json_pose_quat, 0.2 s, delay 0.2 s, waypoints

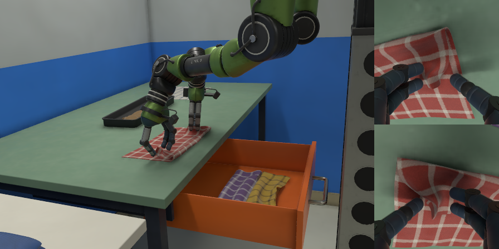R 433 -131 831, 3 17 -98, -33 93 15, 34, tips 0 -26 146, 12 25 146, -12 25 147. L 450 112 830, 4 -17 -98, 39 91 -14, 34, tips 0 26 145, 12 -25 146, -12 -25 146. Base. Camera -48 1023 1204, 39 -88 -28, -92 -39 -5
{"right": {"position": [0.433, -0.131, 0.831], "rotation": [0.031, -0.168, 0.982, 0.082], "gripper": 0.034, "thumb": [0.000, -0.026, 0.146], "index": [0.012, 0.025, 0.146], "middle": [-0.012, 0.025, 0.147]}, "left": {"position": [0.450, 0.112, 0.830], "rotation": [0.035, 0.195, 0.977, -0.081], "gripper": 0.034, "thumb": [0.000, 0.026, 0.145], "index": [0.012, -0.025, 0.146], "middle": [-0.012, -0.025, 0.146]}, "base": [0.000, 0.000, 0.000]}

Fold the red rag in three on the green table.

{"right": {"position": [0.434, -0.132, 0.831], "rotation": [0.034, -0.168, 0.982, 0.081], "middle": [-0.012, 0.026, 0.147]}, "left": {"position": [0.451, 0.114, 0.831], "rotation": [0.040, 0.195, 0.977, -0.079], "gripper": 0.036, "thumb": [0.000, 0.027, 0.145]}, "base": [0.000, 0.001, 0.000]}
